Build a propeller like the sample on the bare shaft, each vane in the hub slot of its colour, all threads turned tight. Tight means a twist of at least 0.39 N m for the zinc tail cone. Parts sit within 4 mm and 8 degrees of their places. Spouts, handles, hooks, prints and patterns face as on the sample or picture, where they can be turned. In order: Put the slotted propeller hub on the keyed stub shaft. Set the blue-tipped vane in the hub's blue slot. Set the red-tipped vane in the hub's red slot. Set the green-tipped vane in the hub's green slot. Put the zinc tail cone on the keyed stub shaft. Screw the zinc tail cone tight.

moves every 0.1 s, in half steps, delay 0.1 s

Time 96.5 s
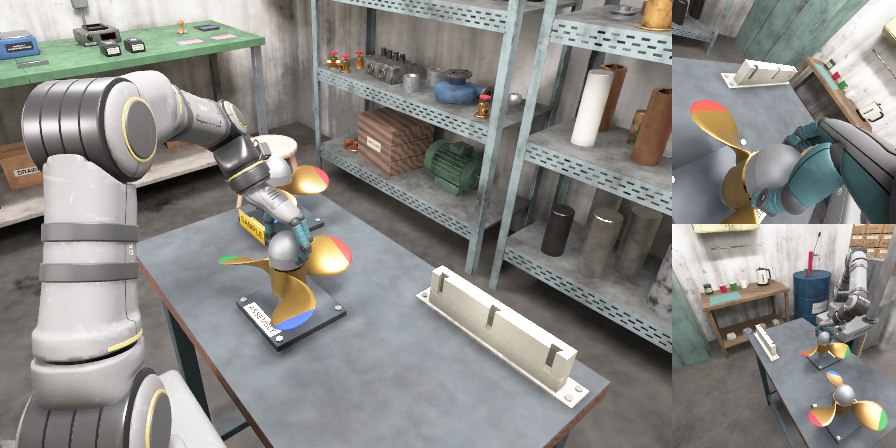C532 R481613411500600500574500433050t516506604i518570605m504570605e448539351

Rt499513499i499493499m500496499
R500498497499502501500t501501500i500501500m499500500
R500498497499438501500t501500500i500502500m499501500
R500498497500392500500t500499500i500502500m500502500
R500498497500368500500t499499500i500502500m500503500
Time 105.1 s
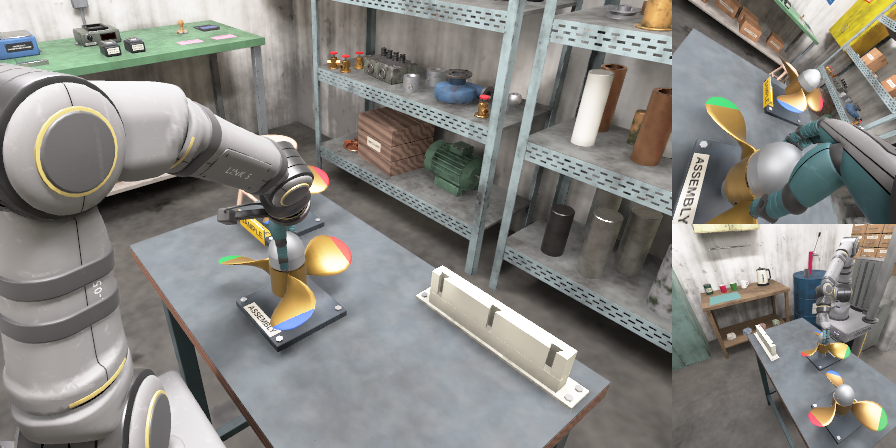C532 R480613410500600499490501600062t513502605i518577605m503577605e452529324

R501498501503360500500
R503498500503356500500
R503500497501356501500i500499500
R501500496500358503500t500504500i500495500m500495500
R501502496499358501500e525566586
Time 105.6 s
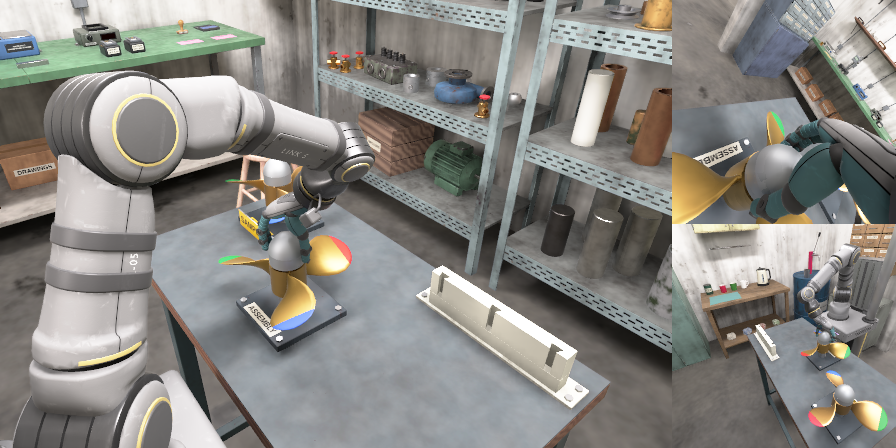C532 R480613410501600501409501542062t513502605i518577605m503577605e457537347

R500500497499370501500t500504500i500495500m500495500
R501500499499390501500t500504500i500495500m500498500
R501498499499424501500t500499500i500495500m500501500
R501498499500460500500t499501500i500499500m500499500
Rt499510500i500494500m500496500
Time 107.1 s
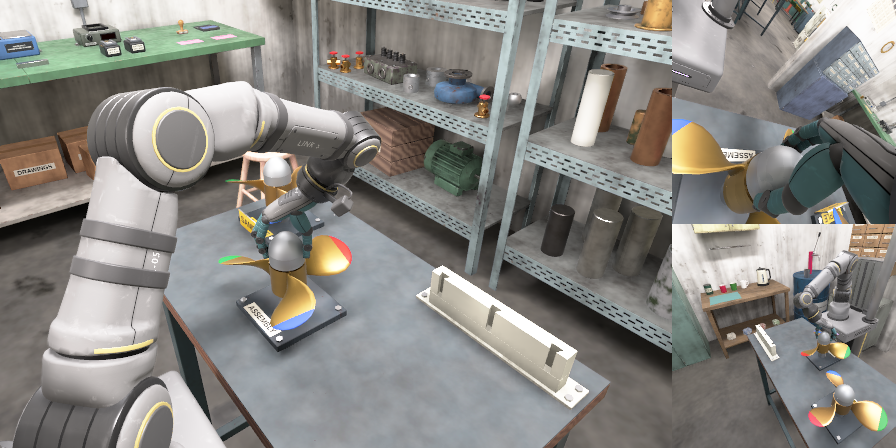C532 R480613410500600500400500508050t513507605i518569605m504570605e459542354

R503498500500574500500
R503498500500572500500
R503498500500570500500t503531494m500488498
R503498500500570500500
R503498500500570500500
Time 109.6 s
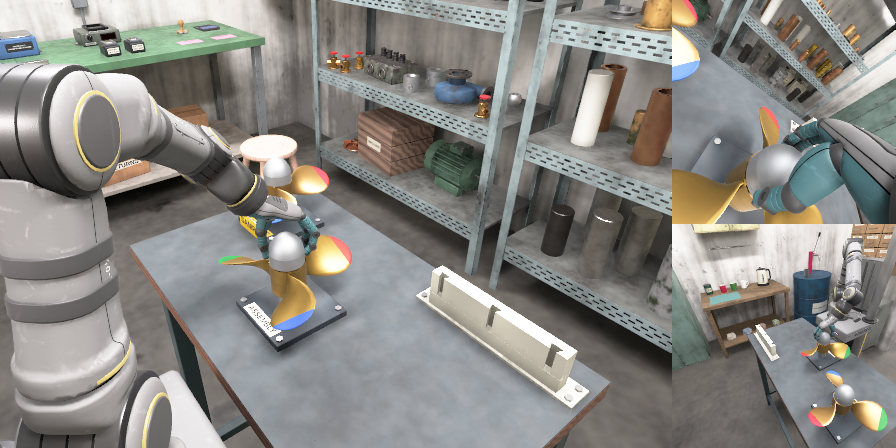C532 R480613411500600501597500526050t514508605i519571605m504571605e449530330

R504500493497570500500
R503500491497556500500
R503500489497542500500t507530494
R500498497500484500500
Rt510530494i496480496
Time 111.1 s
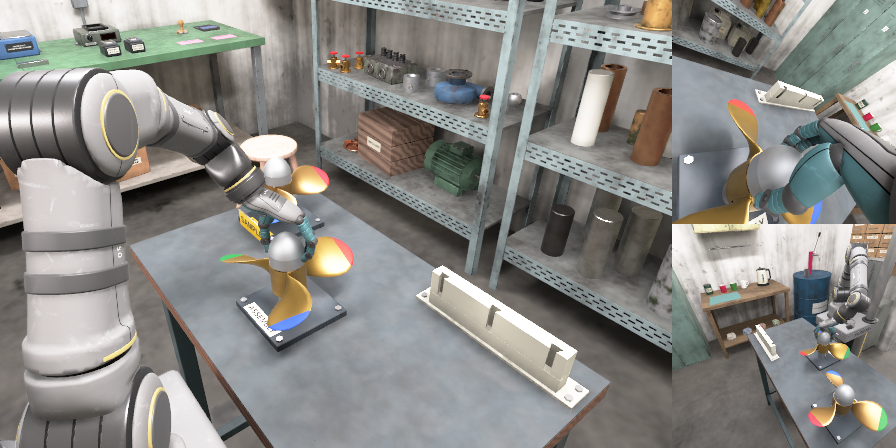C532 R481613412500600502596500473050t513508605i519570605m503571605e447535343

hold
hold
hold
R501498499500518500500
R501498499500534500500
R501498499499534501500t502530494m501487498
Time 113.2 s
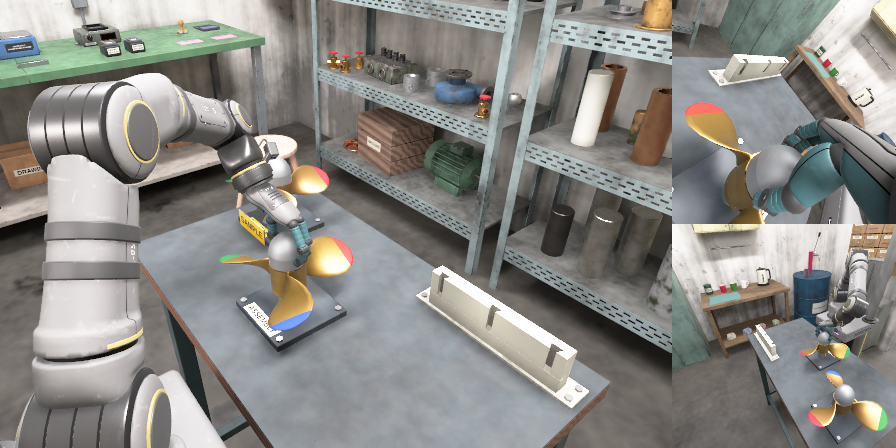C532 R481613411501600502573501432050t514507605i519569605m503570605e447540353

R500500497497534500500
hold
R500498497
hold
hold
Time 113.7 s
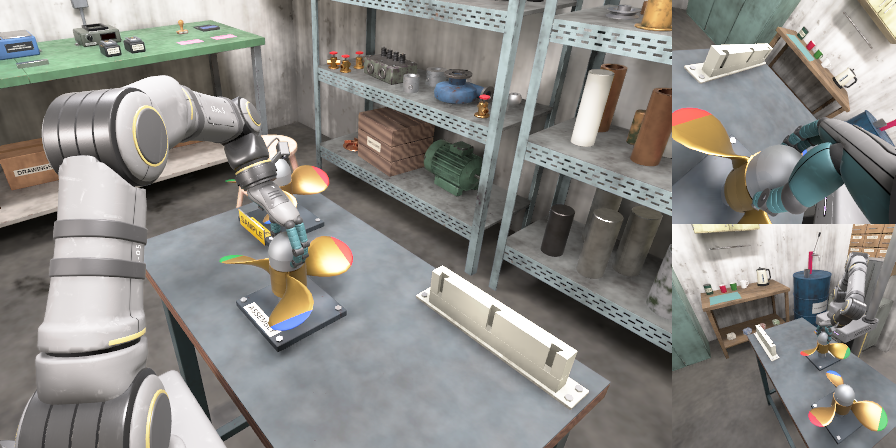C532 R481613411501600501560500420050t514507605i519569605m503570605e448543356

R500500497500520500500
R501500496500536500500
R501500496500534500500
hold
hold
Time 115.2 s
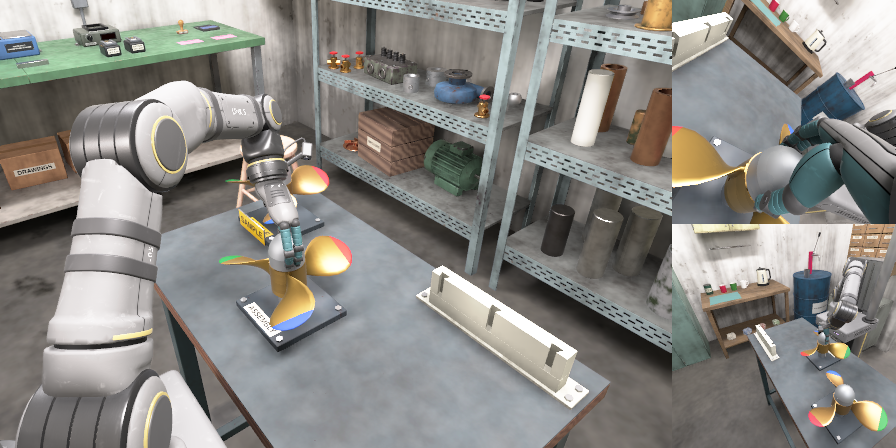C532 R481613411501600500531500405050t512507605i519569605m504570605e450547361

R499498496500524500500t508532493m500488497
hold
Rt512532493
hold
Rt514532493
R500498497500500500500
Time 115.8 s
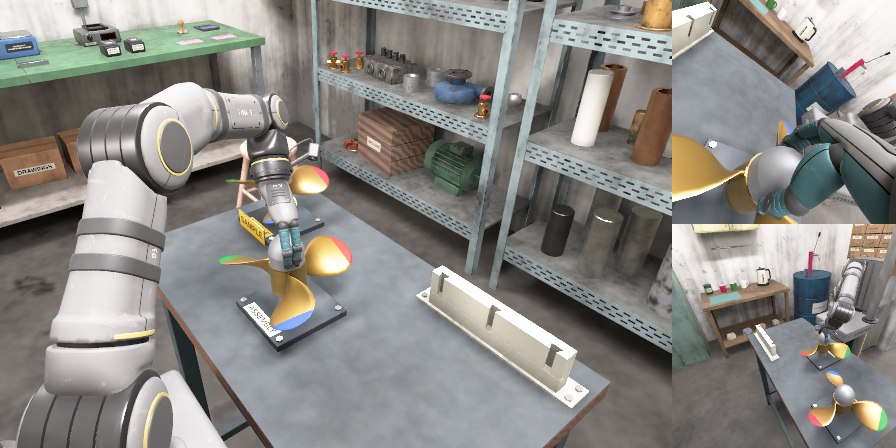C532 R482613411501600500521500402049t508507604i520568605m505571605e451548362

Rt515532493i496481497
hold
Rt516532493
R501498499500500500500
hold
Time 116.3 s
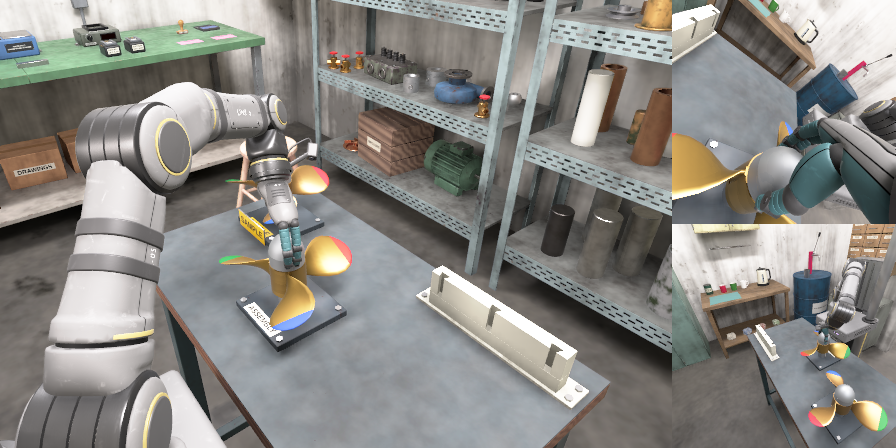C532 R482613411502600500523500403049t511507605i519568605m505571605e451548362

hold
hold
R501498499500500500500t514532492
hold
hold
hold
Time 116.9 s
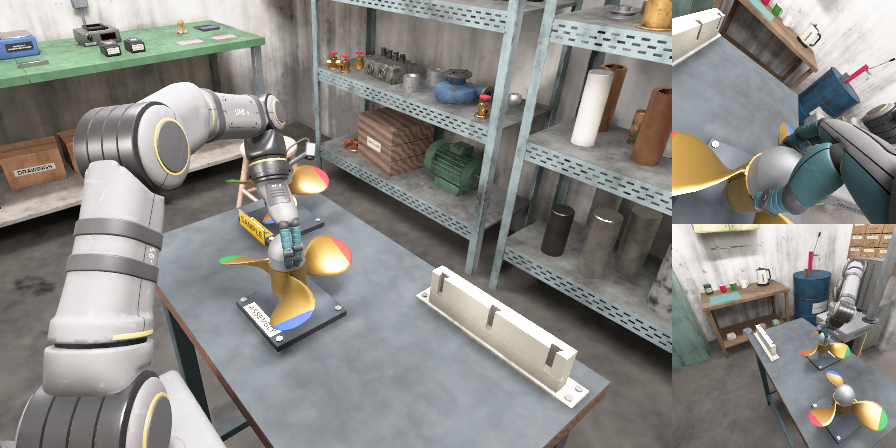C532 R482613411502600500526500403049t514507605i519568605m504571605e451548362

hold
R500498497500508500500t507518498i498489499m499493499
R499498496501512501500t500502500i500499500m500499500
R497500494500516503500t500499500i500501500m500501500
Rt500499500i500502500m500501500
Rt501499500i500502500m500502500
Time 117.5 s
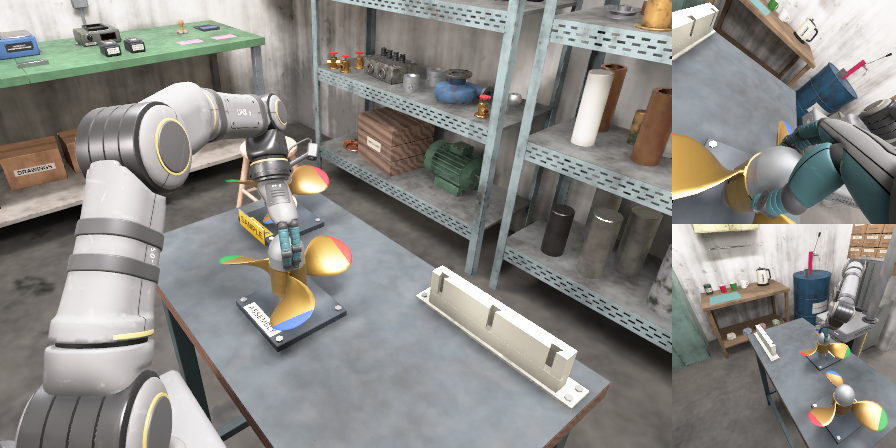C532 R481613411501600501522500402053t514505605i519570606m504572605e451548362

R501498499t500499500i500502500m500503500
Rt500493500i499507500m500508500
Rt499493500i499508500
R501500499t499496500i499506500m500504500
Rt499500500
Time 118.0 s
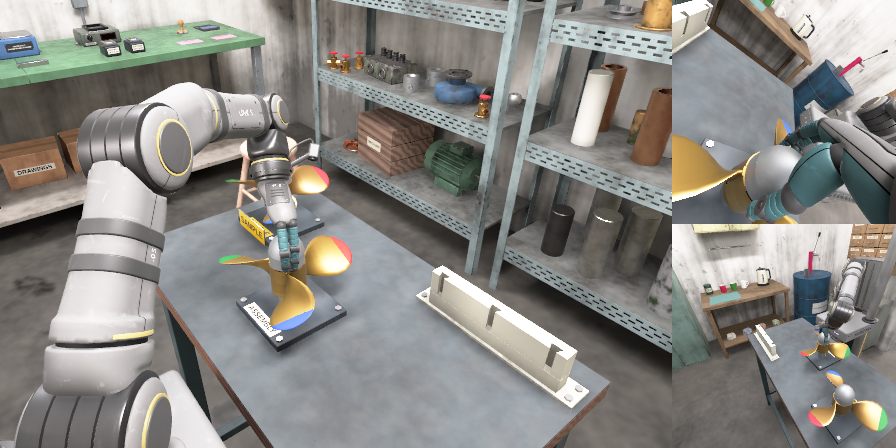C532 R481613411501600500519500402068t514498605i519578606m504579605e451548363

R501494499t499498500i499504500m499503500
R501484499
R501464499
R501440499m500501500
R501422499
R503414497
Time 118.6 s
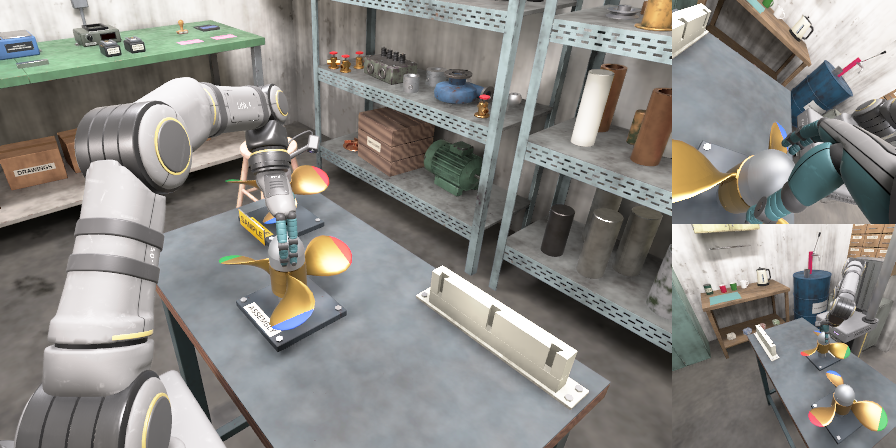C532 R481608411501600500519500402074t513495605i518583606m503582605e451548362

R503426497e493496496
R503446494e472502503
R501464496501500499500e462504505
R500480497e470504504
hold
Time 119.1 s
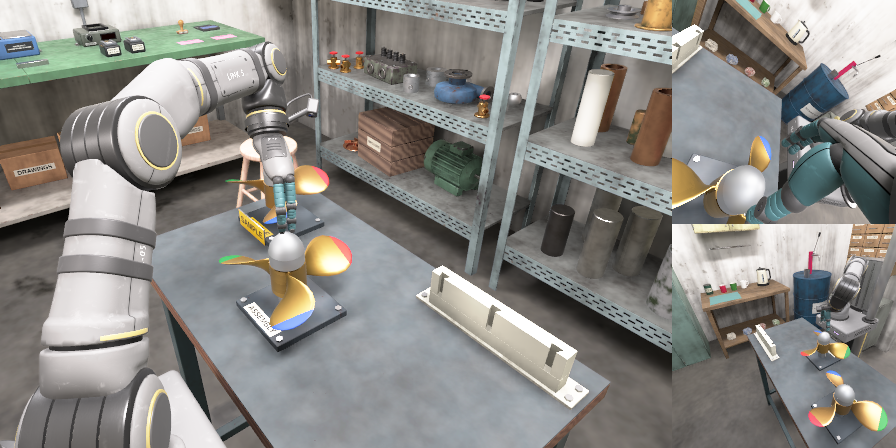C532 R481594410501600501519500402074t513495605i518583606m503582605e448547361

hold
hold
hold
hold
hold
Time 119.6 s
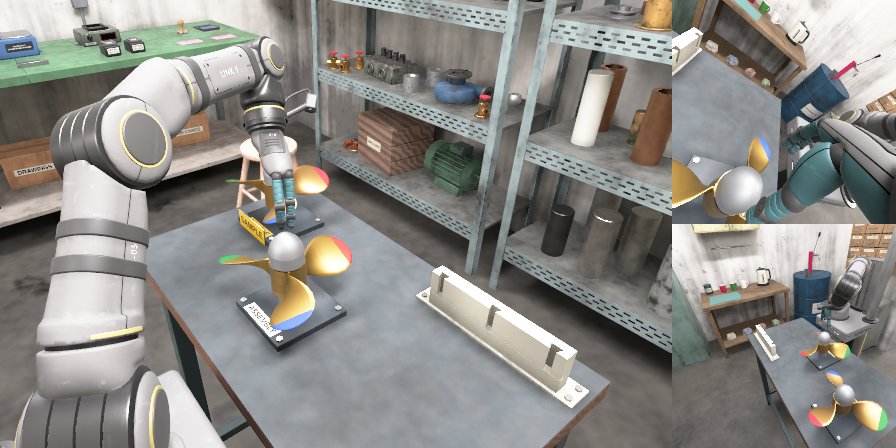C532 R481592410501600501519501402074t513495605i518583606m503582605e446547361

hold
hold
hold
hold
hold
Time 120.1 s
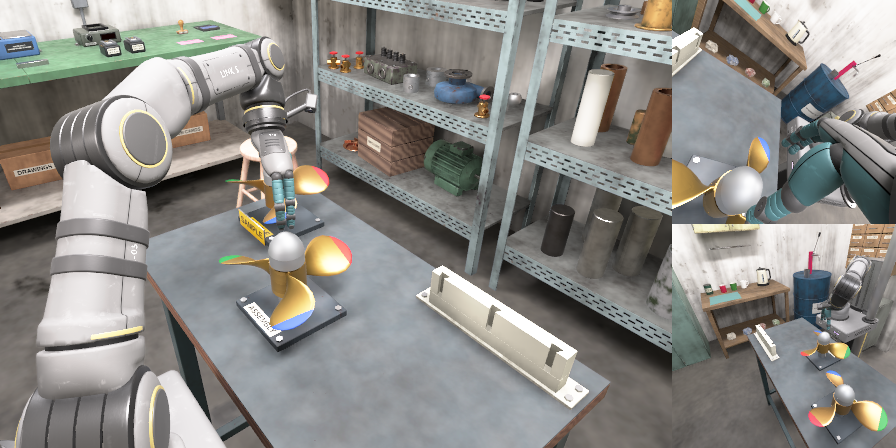C532 R481593410502600501519501402074t513495605i518583606m503582605e446547361

done
